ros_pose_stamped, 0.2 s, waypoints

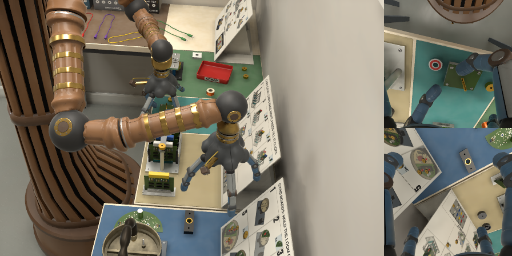R 445 -680 1013, 0 0 -100, 0 100 0, 195, tips 0 -110 179, 109 0 179, 0 109 179, -109 0 179. L 355 -137 848, -1 2 -100, -69 73 2, 43, tips 0 32 163, 146 0 157, 0 -31 162, -146 0 158. Base. Camera 143 -1465 1973, 19 72 -67, 98 -21 5
right_pose: {position: {x: 0.4450, y: -0.6798, z: 1.0128}, orientation: {x: 0.000, y: 1.000, z: -0.001, w: 0.000}}
right_gripper: {position: 0.1954}
right_thumb: {thumb_x: 0.0000, thumb_y: -0.1096, thumb_z: 0.1789}
right_index: {index_x: 0.1094, index_y: 0.0000, index_z: 0.1790}
right_middle: {middle_x: 0.0000, middle_y: 0.1094, middle_z: 0.1790}
right_ring: {ring_x: -0.1094, ring_y: 0.0000, ring_z: 0.1790}
left_pose: {position: {x: 0.3548, y: -0.1371, z: 0.8479}, orientation: {x: -0.370, y: 0.929, z: 0.009, w: 0.000}}
left_gripper: {position: 0.0434}
left_thumb: {thumb_x: 0.0000, thumb_y: 0.0316, thumb_z: 0.1629}
left_index: {index_x: 0.1461, index_y: 0.0001, index_z: 0.1573}
left_middle: {middle_x: -0.0001, middle_y: -0.0314, middle_z: 0.1625}
left_ring: {ring_x: -0.1457, ring_y: -0.0002, ring_z: 0.1578}
base: {forward: 0.0000, left: 0.0000, turn_left: 0.000}

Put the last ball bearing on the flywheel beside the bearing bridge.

right_pose: {position: {x: 0.4450, y: -0.6797, z: 1.0129}, orientation: {x: 0.000, y: 1.000, z: -0.001, w: 0.000}}
left_pose: {position: {x: 0.3482, y: -0.1611, z: 0.8438}, orientation: {x: -0.354, y: 0.935, z: 0.000, w: 0.000}}
left_gripper: {position: 0.0436}
left_thumb: {thumb_x: 0.0000, thumb_y: 0.0315, thumb_z: 0.1630}
left_index: {index_x: 0.1463, index_y: 0.0001, index_z: 0.1572}
left_middle: {middle_x: -0.0001, middle_y: -0.0317, middle_z: 0.1627}
left_ring: {ring_x: -0.1460, ring_y: -0.0002, ring_z: 0.1575}
base: {forward: 0.0001, left: -0.0002, turn_left: 0.000}
